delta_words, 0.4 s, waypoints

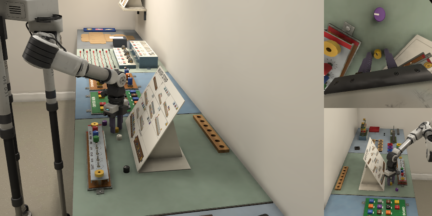R -167 653 1316, -1 100 1, 52 0 85, 36. Base. Camera 670, 2 39 92, 100 -4 0

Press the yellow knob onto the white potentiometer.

R right 0 close 36 B500500500
